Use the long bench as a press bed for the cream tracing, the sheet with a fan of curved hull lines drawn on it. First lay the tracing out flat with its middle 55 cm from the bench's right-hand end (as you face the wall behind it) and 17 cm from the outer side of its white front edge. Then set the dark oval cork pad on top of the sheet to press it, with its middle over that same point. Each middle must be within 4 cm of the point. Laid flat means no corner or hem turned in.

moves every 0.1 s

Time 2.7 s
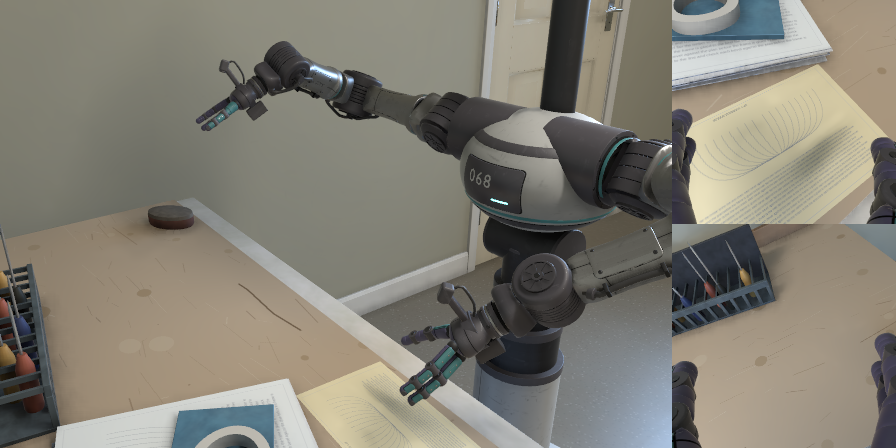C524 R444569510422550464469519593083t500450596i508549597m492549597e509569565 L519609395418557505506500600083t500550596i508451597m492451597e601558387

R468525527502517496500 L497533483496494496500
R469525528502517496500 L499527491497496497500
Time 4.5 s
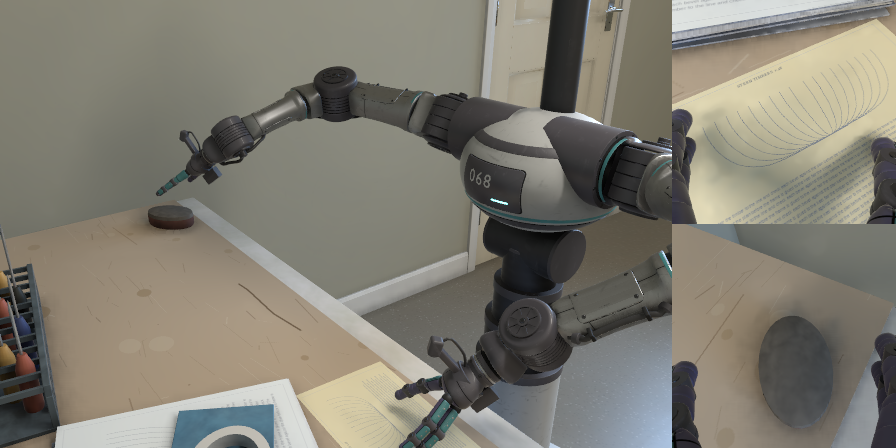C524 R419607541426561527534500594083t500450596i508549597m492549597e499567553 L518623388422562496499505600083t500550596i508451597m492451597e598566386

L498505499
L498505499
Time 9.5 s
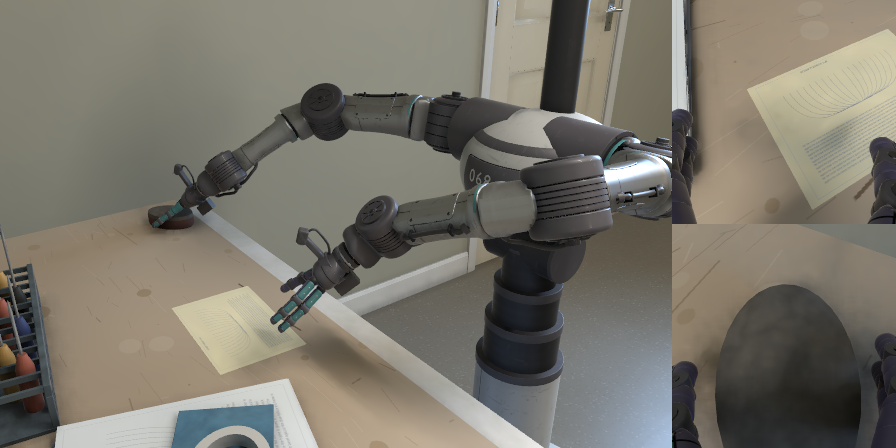C524 R413625544425561524530500595083t500450596i508549597m492549597e494573545 L483608428422562496499505600083t500550596i508451597m492451597e561562403

L541483471
L537484474
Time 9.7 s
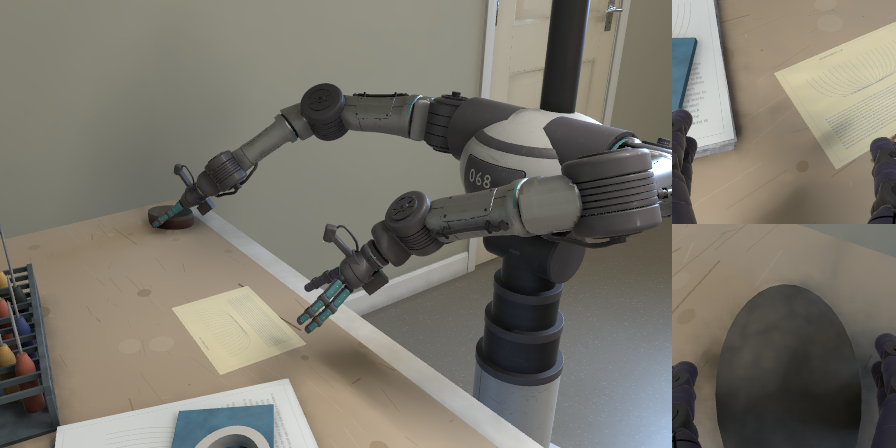C524 R413625544425561524530500595083t500450596i508549597m492549597e494573545 L492604421422562496499505600083t500550596i508451597m492451597e570559397

L531486478
L521490485
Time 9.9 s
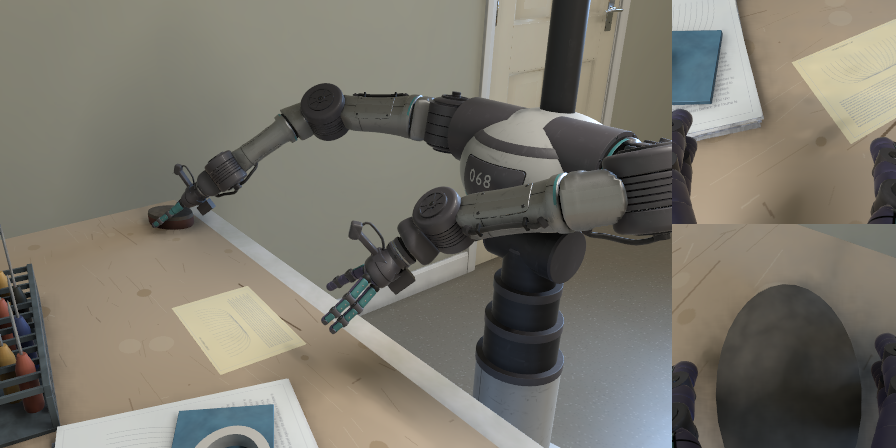C524 R413625544425561524530500595083t500450596i508549597m492549597e494573545 L499601417422562496499505600083t500550596i508451597m492451597e578556393

L510496493
hold
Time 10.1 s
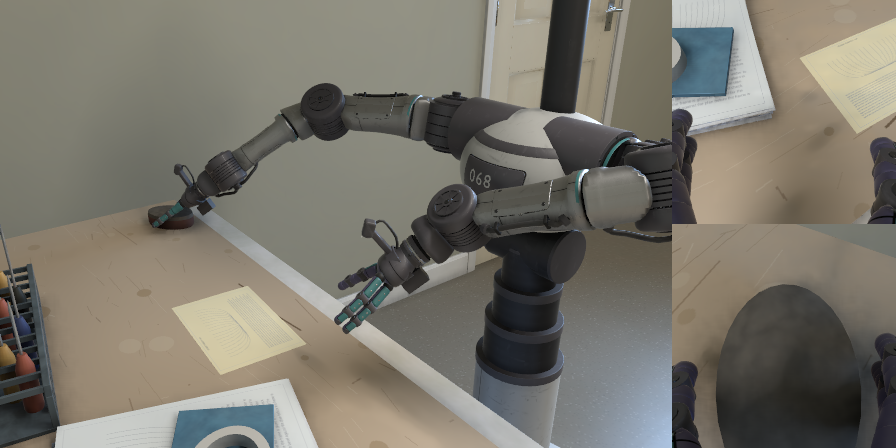C524 R413625544425561524530500595083t500450596i508549597m492549597e494573545 L501600415422562496499505600083t500550596i508451597m492451597e581555392

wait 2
Rt500503500i500497500m500497500
Rt500507500i500493500m500493500
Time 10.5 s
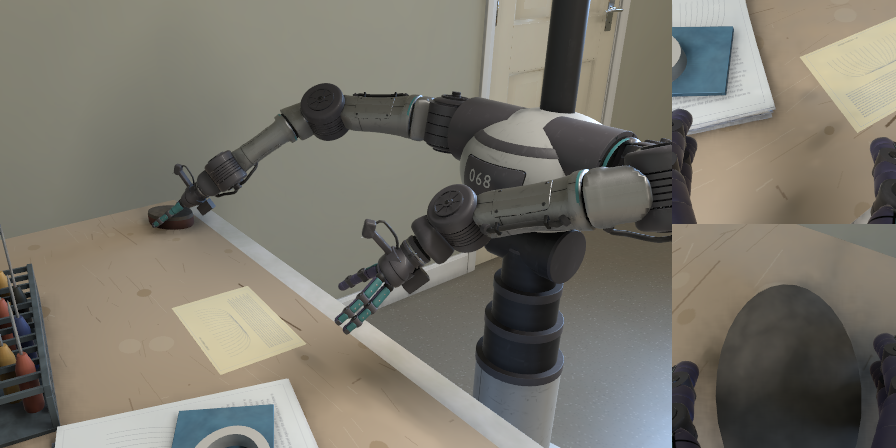C524 R413625544425561524530500595083t500452596i508547597m492547597e494573545 L501600415422562496499505600083t500550596i508451597m492451597e581555392

Rt500510500i500490500m500490500
Rt500511500i500489500m500489500
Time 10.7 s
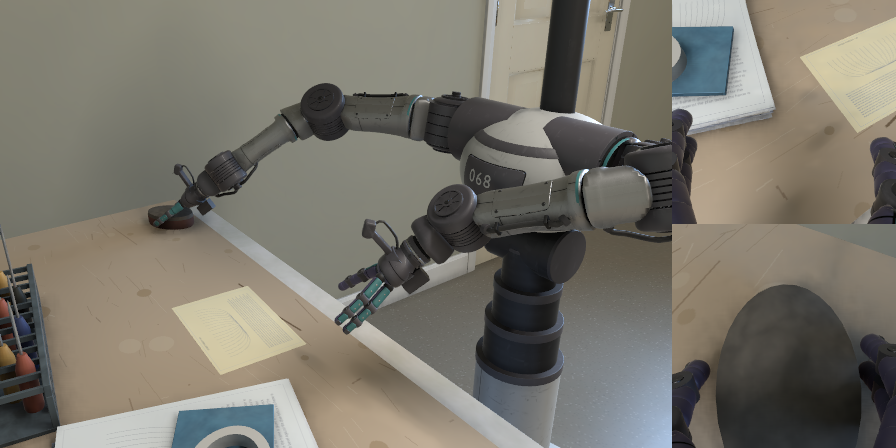C524 R413625544425561524530500595074t500457596i508542597m492542597e494573545 L501600415422562496499505600083t500550596i508451597m492451597e581555392

Rt500509500i500489500m500489500
Rt500507500i500489500m500489500
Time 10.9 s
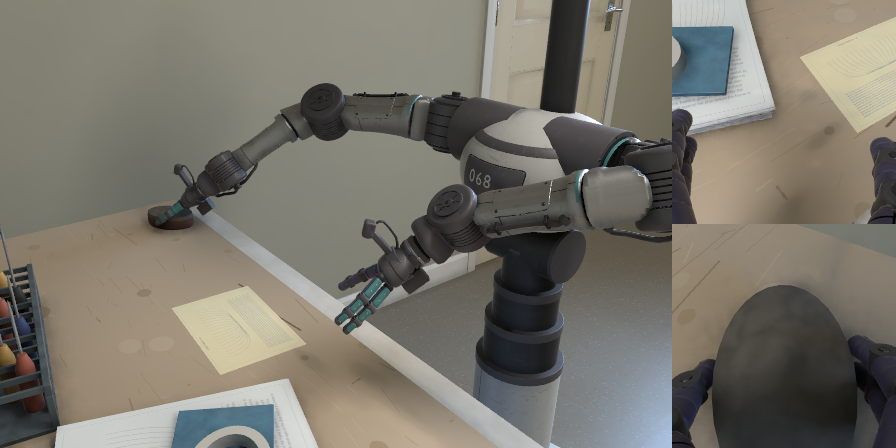C524 R413625544425561524530500595061t500463596i508535597m492536597e494573545 L501600415422562496499505600083t500550596i508451597m492451597e581555392

Rt500506500i500496500m500499500
Rt500498501i500499500m500499500
Rt500506501i500496500m500495500
Rt500512501i500490500m500488500
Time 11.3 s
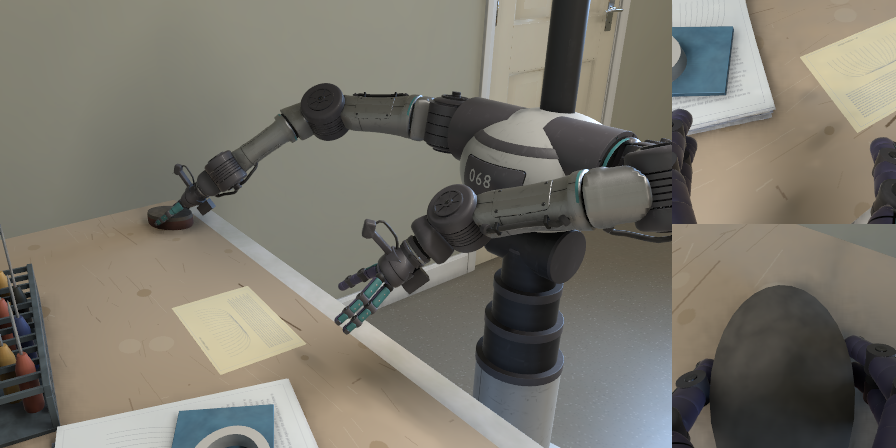C524 R413625544425561524530500595061t500462597i508534597m492535597e494573545 L501600415422562496499505600083t500550596i508451597m492451597e581555392

R500495500t500515500i500489500m500488500
R500487500t500517499i500486499m500485499
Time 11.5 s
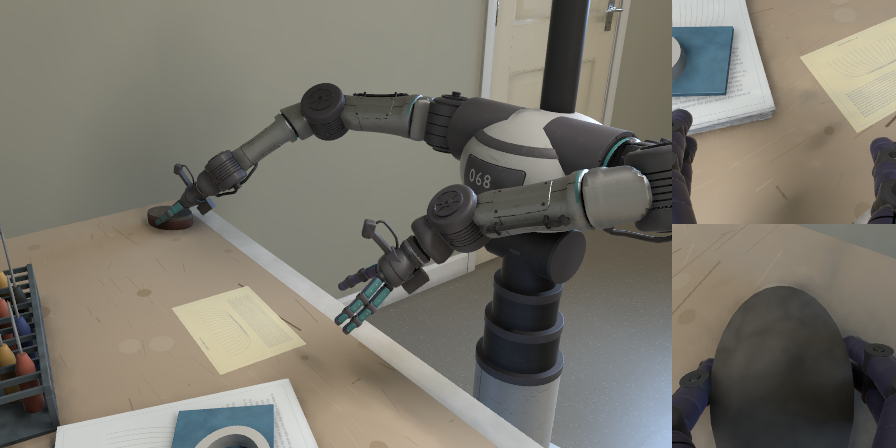C524 R413624544425561524530500595058t500464597i508533597m492534597e494573545 L501600415422562496499505600083t500550596i508451597m492451597e581555392

R502476496500497500500i500486499m500485499
R506467490501494500500
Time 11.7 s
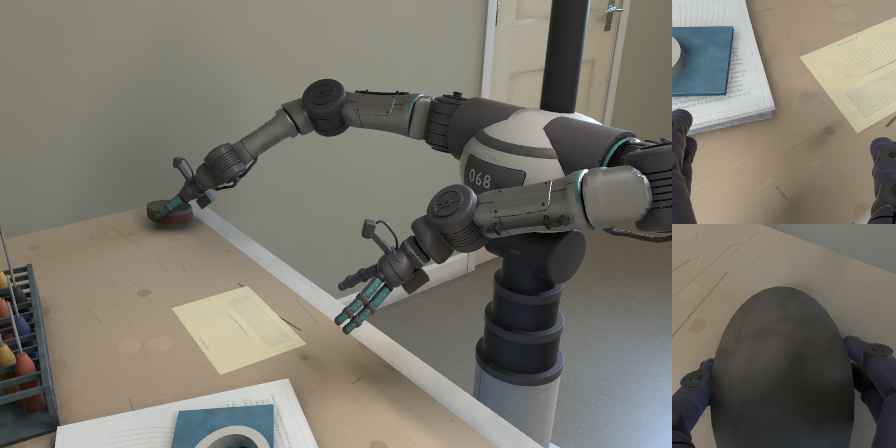C524 R413621544425561524530500595058t500464597i508532597m492534597e495571547 L501600415422562496499505600083t500550596i508451597m492451597e581555392

R511468479501491500500t500517499
R518478465500490500500
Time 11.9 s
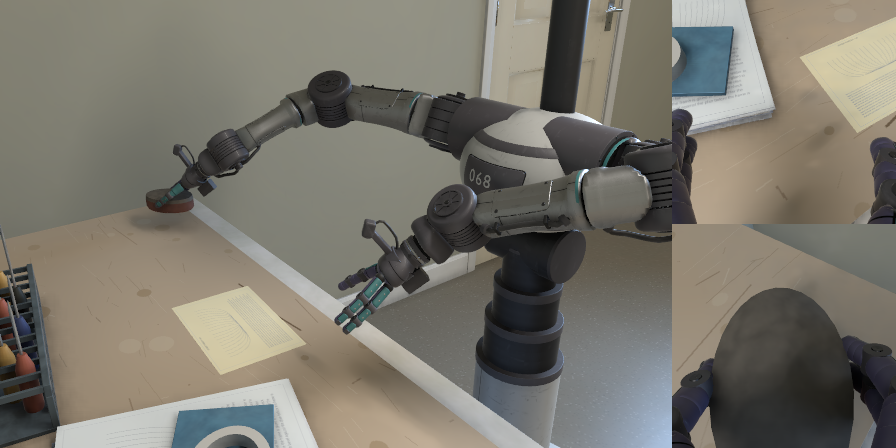C524 R415613539423561518523500597057t500464597i508532597m492533597e497568551 L501600415422562496499505600083t500550596i508451597m492451597e581555392

R522488455500490500500
R523495452500490500500
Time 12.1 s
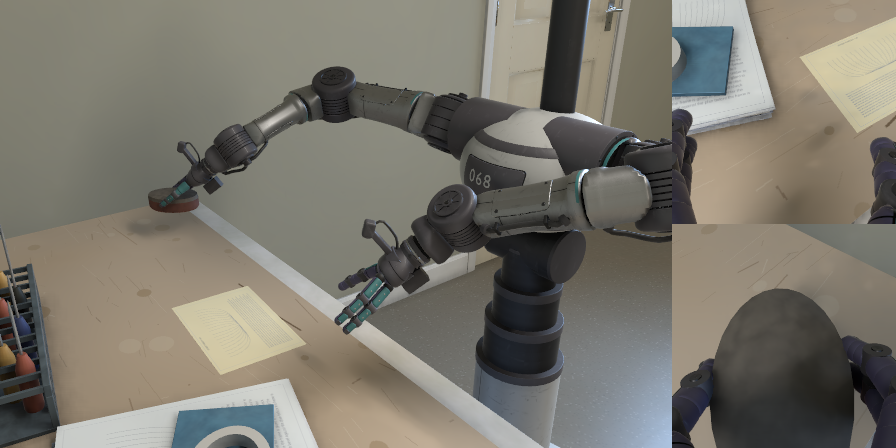C524 R419610532422561514517500599057t500464597i508532597m492533597e498566552 L501600415422562496499505600083t500550596i508451597m492451597e581555392

R524498452500490500500
R524499451500489500500
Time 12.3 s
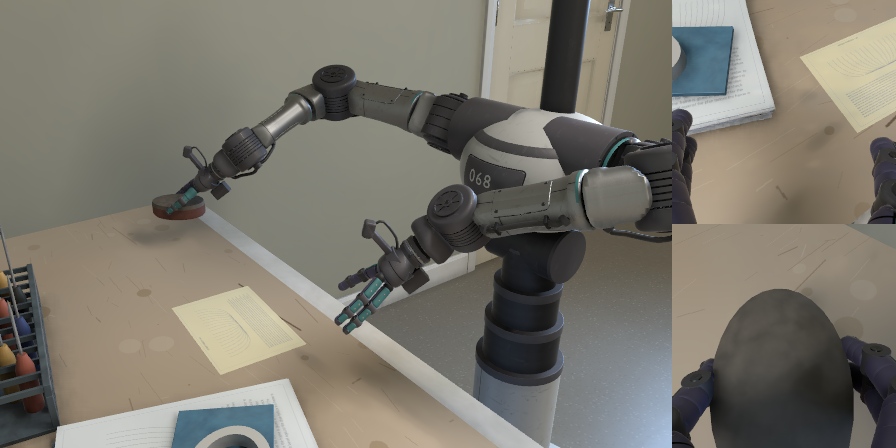C524 R425610519421561507508499600057t500464597i508532597m492533597e498565552 L501600415422562496499505600083t500550596i508451597m492451597e581555392

R524499451500489500500
R524500452500490500500
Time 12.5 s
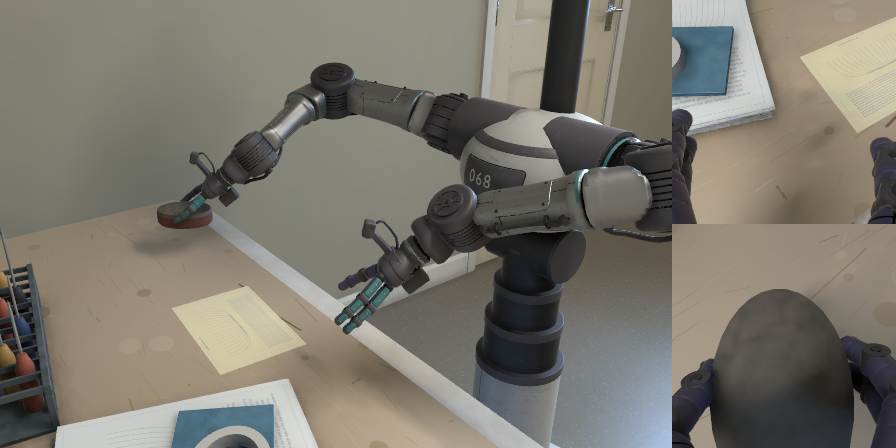C524 R430609509421561500500499600057t500464597i508531597m492533597e497564549 L501600415422562496499505600083t500550596i508451597m492451597e581555392

R524500452499490500500e492497483
R524499451499489500500
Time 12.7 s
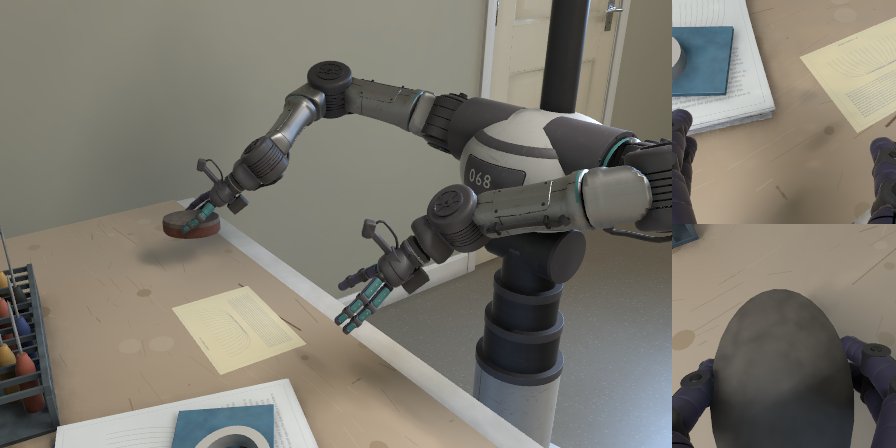C524 R434609501421561496495499600057t500464596i508531597m492533597e495563546 L501600415422562496499505600083t500550596i508451597m492451597e581555392

R524500452500489499500
R523499452500490500500
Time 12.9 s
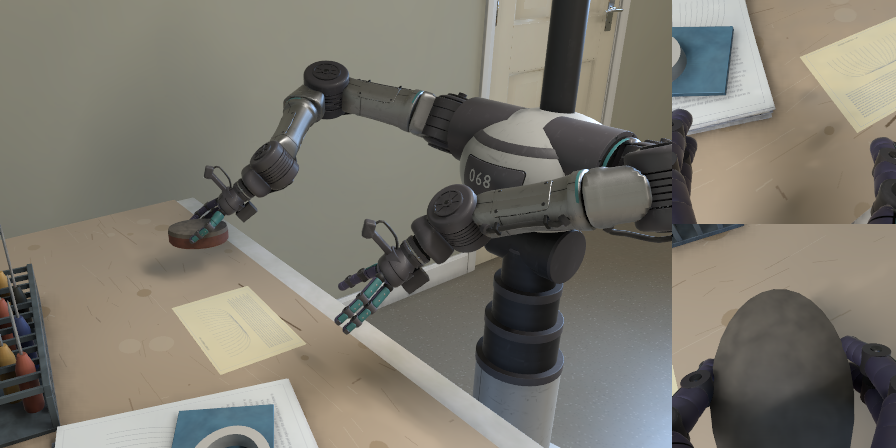C524 R439609491422561489486500599057t500464596i508531597m492533597e493562541 L501600415422562496499505600083t500550596i508451597m492451597e581555392

R523499451500490500500
R524499451500489500500
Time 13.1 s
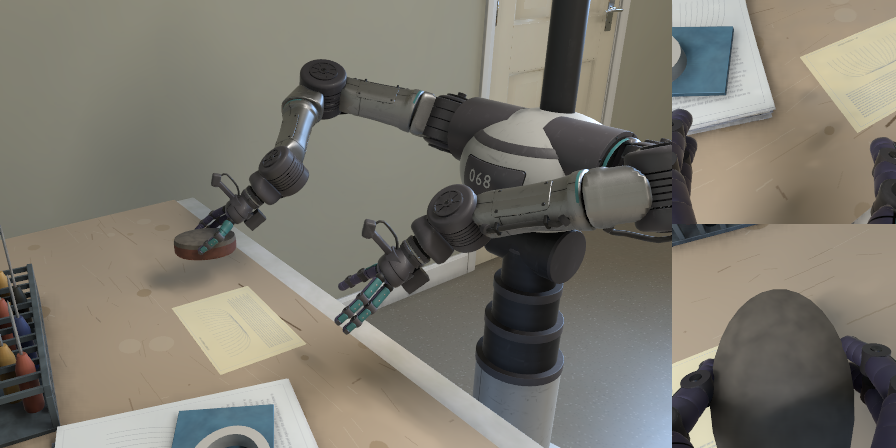C524 R445609478423561482477500597057t500464596i508531597m492533597e492560534 L501600415422562496499505600083t500550596i508451597m492451597e581555392

R524499452500489500500
R524499452500490500500
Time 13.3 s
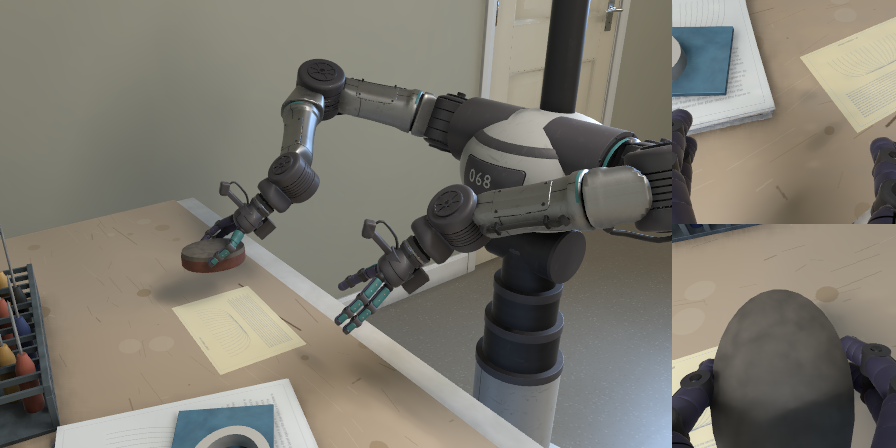C524 R451609467424561476470500595057t500464596i508531597m492533597e491559527 L501600415422562496499505600083t500550596i508451597m492451597e581555392

R523504453500490500500
R521512457500491500500e499509466
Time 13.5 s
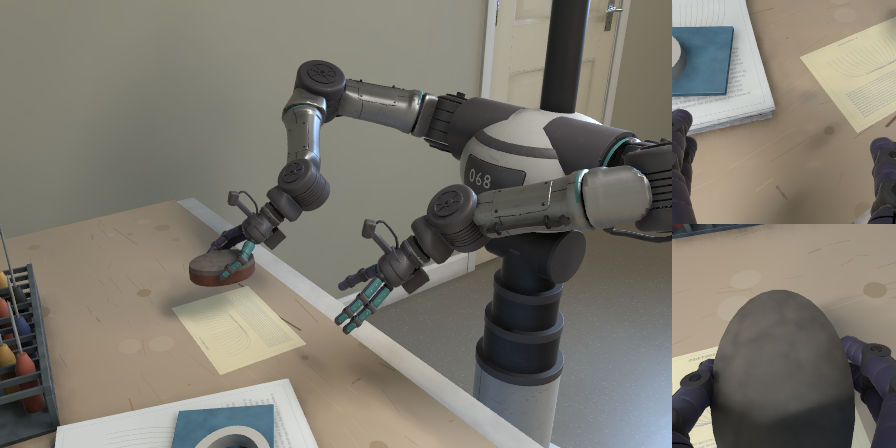C524 R455610457426561471463499593057t500464596i508531597m492533597e491559519 L501600415422562496499505600083t500550596i508451597m492451597e581555392

R517519467500494499500
R510523481500497499500
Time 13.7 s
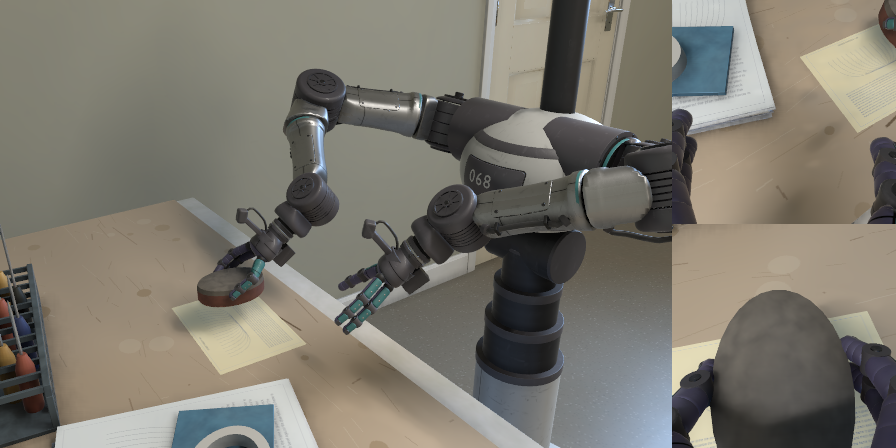C524 R459614449428562468458499591057t500464596i508531597m492533597e490562512 L501600415422562496499505600083t500550596i508451597m492451597e581555392

R504519492
R501510498
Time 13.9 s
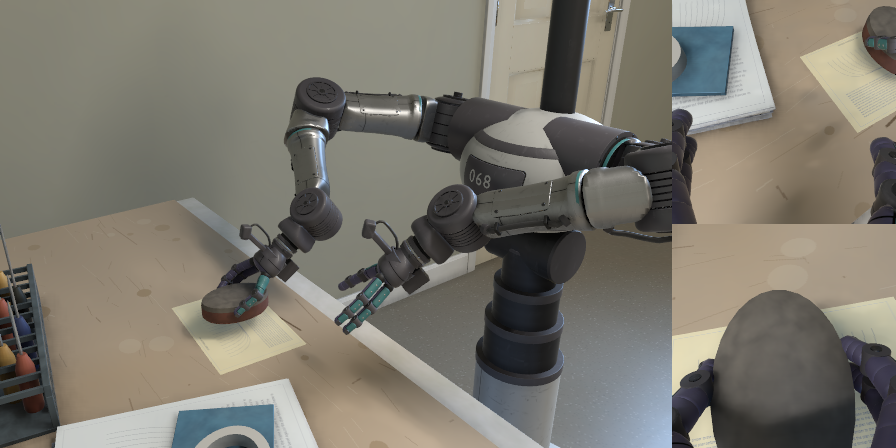C524 R460618447429562467457500591057t500464596i508531597m492533597e490564510 L501600415422562496499505600083t500550596i508451597m492451597e581555392

hold
hold
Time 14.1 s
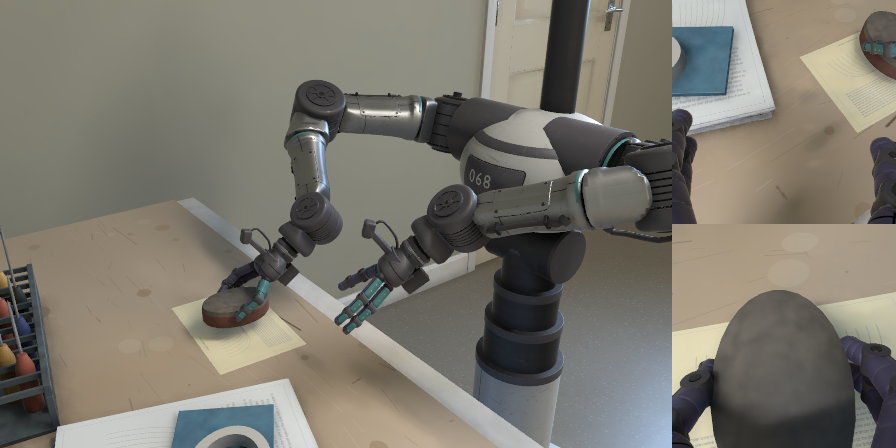C524 R460619447429562467458500591057t500464596i508531597m492533597e490565509 L501600415422562496499505600083t500550596i508451597m492451597e581555392

hold
hold
hold
R500499501
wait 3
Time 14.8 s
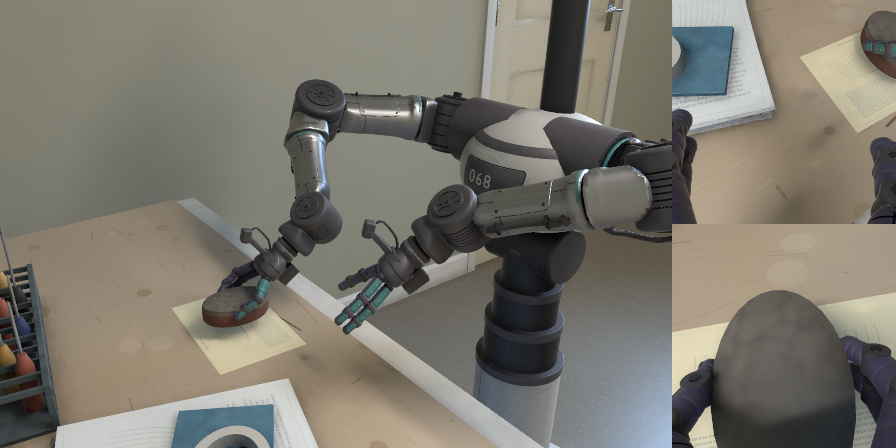C524 R460619447429562467458500591057t500464596i508531597m492533597e490565510 L501600415422562496499505600083t500550596i508451597m492451597e581555392

R499505501
R499511501
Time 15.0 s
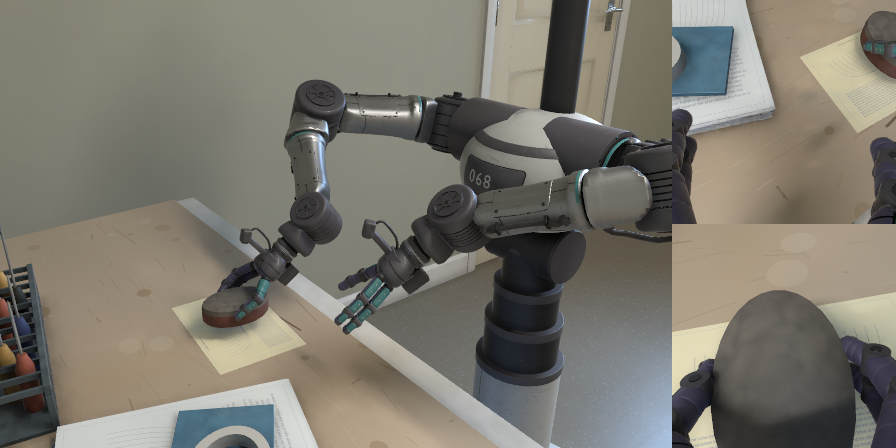C524 R460620447429562467458500591057t500464596i508531597m492533597e490565510 L501600415422562496499505600083t500550596i508451597m492451597e581555392

R499514501
R500512501
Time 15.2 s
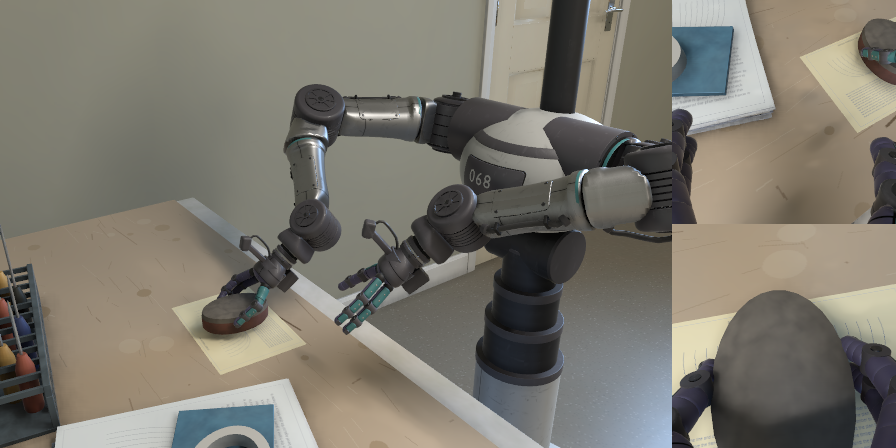C524 R460623448429562467458500591057t500464596i508531597m492533597e490567509 L501600415422562496499505600083t500550596i508451597m492451597e581555392

R500507500
R500502500
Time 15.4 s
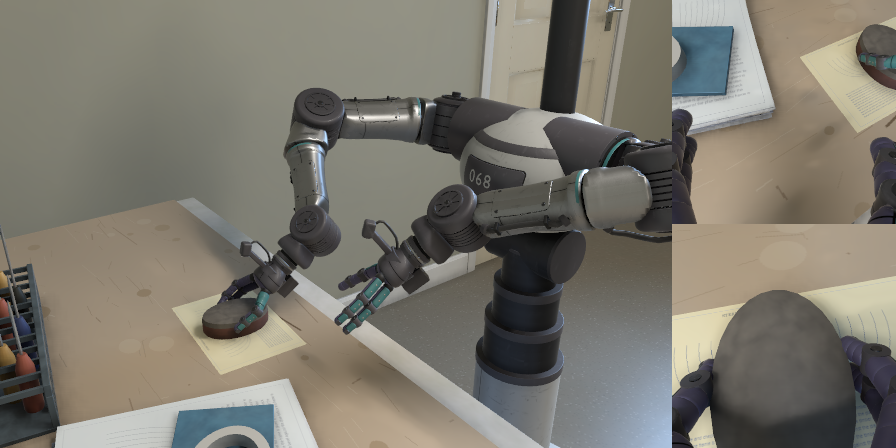C524 R460624448429562467458500591057t500464596i508531597m492533597e490568509 L501600415422562496499505600083t500550596i508451597m492451597e581555392

hold
hold
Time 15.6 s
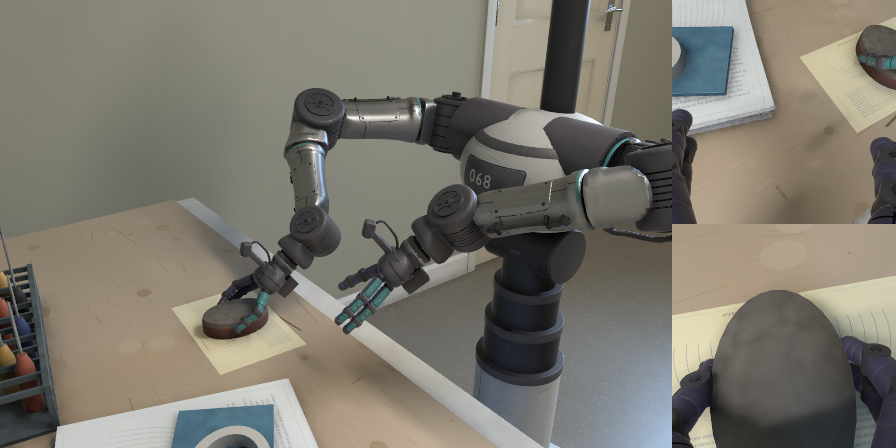C524 R460625448429562467458500591057t500464596i508531597m492533597e490568509 L501600415422562496499505600083t500550596i508451597m492451597e581555392

Rt500512500i500491500m500489500
R500499500t500504500i500497500m500496500
Rt500499500i500501500m500501500
hold
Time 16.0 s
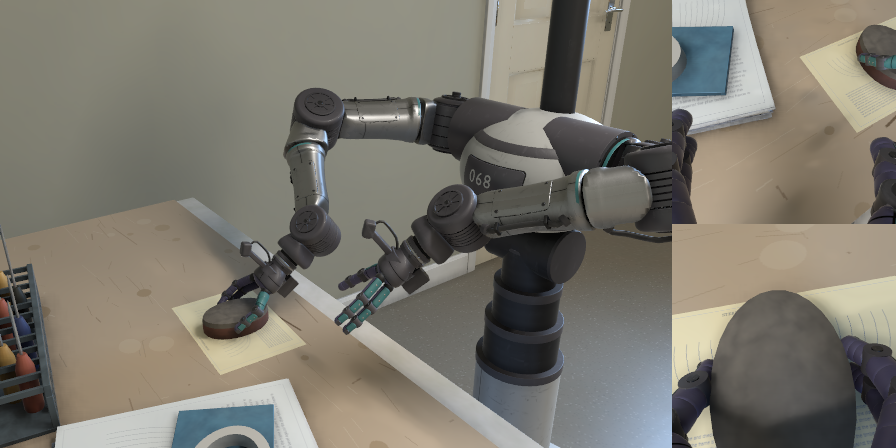C524 R460624448429562467458500591059t500463596i508532597m492534597e490568509 L501600415422562496499505600083t500550596i508451597m492451597e581555392

R500498500i500501500m500501500
R500496500t500499500i500501500m500501500
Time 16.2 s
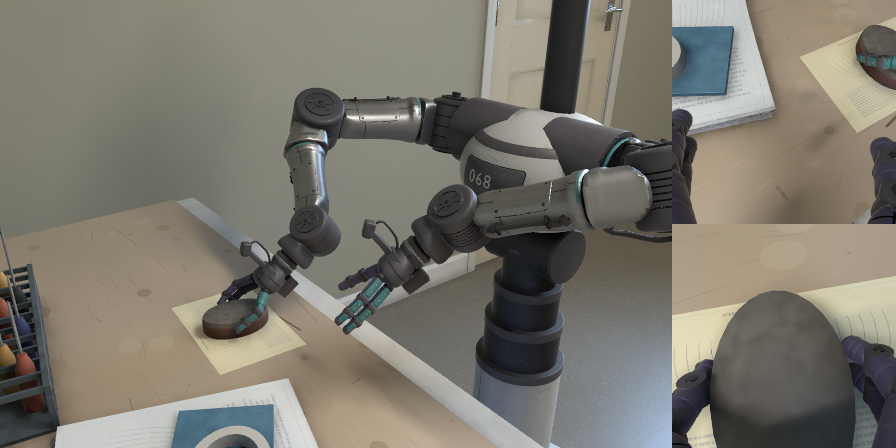C524 R460624448429562467458500591061t500462596i508533597m492535597e490568509 L501600415422562496499505600083t500550596i508451597m492451597e581555392

R502493501t500497500i500503500m500503500
R504488502t500494500i500508500m500506500
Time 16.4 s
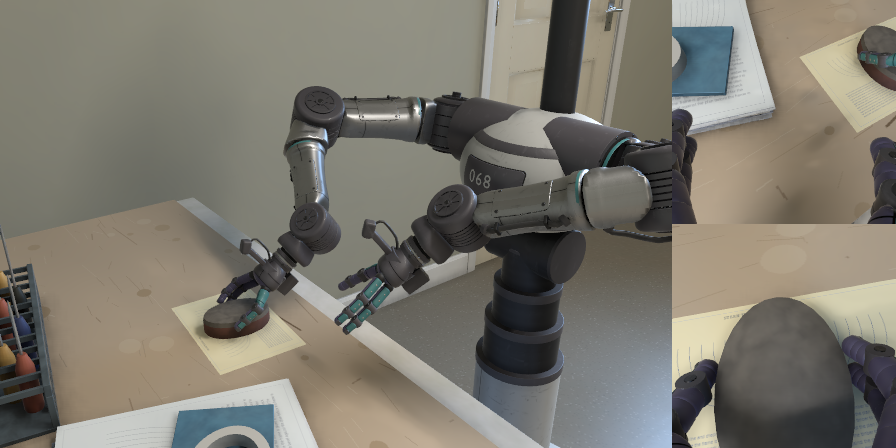C524 R460623448429562467458500591062t500461596i508534597m492536597e490567509 L501600415422562496499505600083t500550596i508451597m492451597e581555392

R507481503t500492500i500511500m500509500
R511474506t500491500i500512500m500511500
